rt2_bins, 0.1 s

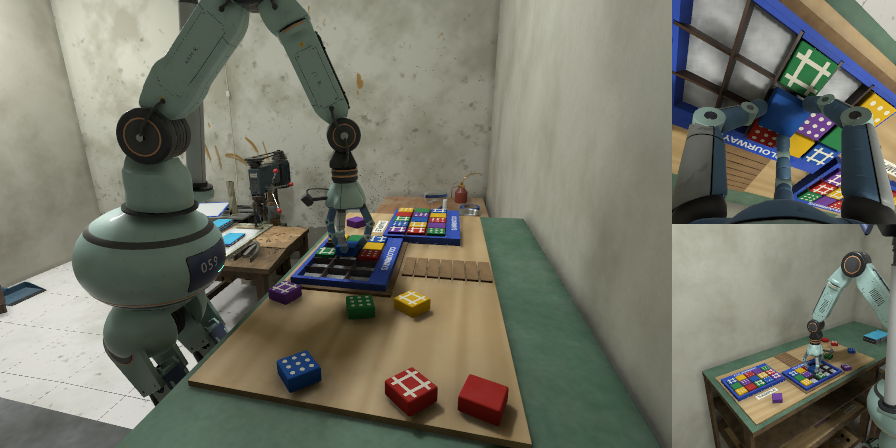R 382 97 60, 0 -1 -100, 0 100 -1, 48, tips 0 -30 145, 29 16 146, -29 15 146. Base. Camera 600 -721 366, -27 92 -29, 96 27 -5

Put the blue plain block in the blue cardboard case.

0 128 128 127 128 128 128 196 128 128 128 128 128 128 128 128 128 128 128 128
